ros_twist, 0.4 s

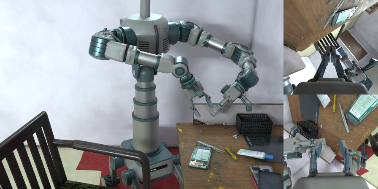R 576 -23 911, 15 47 -87, -13 -86 -49, 55. L 570 39 879, 0 -82 -57, 68 -42 61, 0. Base. Camera 1551 -795 1475, -83 41 -38, 45 89 -2

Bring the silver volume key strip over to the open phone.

right_twist: {linear: {x: 0.142, y: -0.122, z: -0.079}, angular: {x: -0.65, y: 0.53, z: -0.90}}
right_gripper: {position: 0.090}
left_twist: {linear: {x: 0.010, y: 0.077, z: 0.078}, angular: {x: 0.02, y: -0.89, z: -0.59}}
left_gripper: {position: 0.000}
cmd_vel: {linear: {x: 0.000, y: 0.000}, angular: {z: 0.000}}
